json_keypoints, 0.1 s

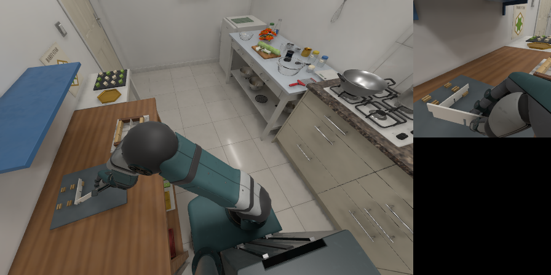R 309 587 100, -25 64 -72, 93 37 1, 0, tips 14 40 125, 24 52 125, 6 54 126. Base. Camera 10 155 753, 56 -15 -81, -25 -97 0
{"arm": {"points": [338.5, 509.7, 187.1, 299.7, 583.3, 100.0, 318.3, 590.7, 100.3], "thumb": [14.2, 39.8, 124.5], "index": [24.1, 52.5, 125.3], "middle": [5.7, 53.6, 125.6]}, "base": [0.0, 0.0, 0.000]}

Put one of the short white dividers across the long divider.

{"arm": {"points": [396.8, 489.5, 187.8, 365.8, 565.6, 99.7, 385.0, 571.1, 100.0], "thumb": [14.7, 50.9, 120.7], "index": [22.6, 46.8, 123.1], "middle": [5.4, 47.3, 122.6]}, "base": [-0.1, 0.0, 0.000]}
